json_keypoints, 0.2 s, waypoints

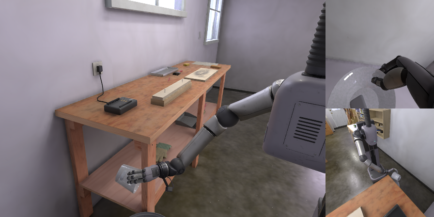R 527 136 770, 81 50 -31, -29 79 54, 0, tips 12 32 104, 18 42 105, 3 44 104, -11 39 102. Camera 82 586 1327, 52 -76 -38, -82 -57 3
{"arm": {"points": [430.3, 76.0, 807.4, 530.3, 128.1, 765.1, 524.6, 144.0, 775.8], "thumb": [12.5, 32.5, 103.9], "index": [17.8, 42.4, 105.3], "middle": [3.3, 43.8, 104.3], "ring": [-10.6, 38.9, 101.9]}}

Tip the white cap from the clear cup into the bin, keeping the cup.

{"arm": {"points": [417.5, 71.5, 783.4, 523.6, 125.6, 766.0, 515.7, 140.7, 776.4], "thumb": [13.3, 45.0, 99.6], "index": [16.6, 32.0, 100.8], "middle": [3.5, 42.1, 103.5], "ring": [-10.3, 37.8, 101.3]}}
